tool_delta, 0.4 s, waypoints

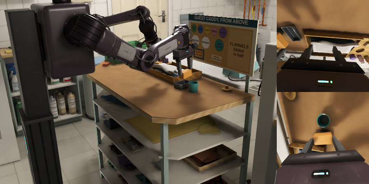R 225 425 1474, 10 99 6, -76 11 -64, 66. L 110 394 1627, 36 91 19, -47 0 88, 69. Base. Camera 528, -1 34 94, 100 4 0

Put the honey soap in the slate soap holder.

R480491515491498500497 L500500500 B500500500
